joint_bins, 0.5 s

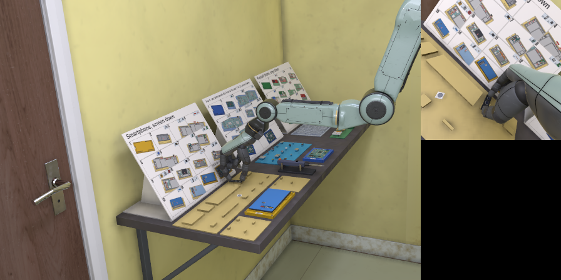R joints -9 13 81 3 -57 -4, 660 123 31, 0 1 -100, 97 22 0, 15, tips 19 32 149, 20 80 150, 8 52 90, -13 48 80. Torso joints 770. Base. Camera -142 1501 649, 52 -80 -29, -85 -52 -9

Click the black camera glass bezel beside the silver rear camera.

128 128 127 128 129 128 0 128 132 128 128 124 128 128 128 128 128 128 128 128 128 128 128
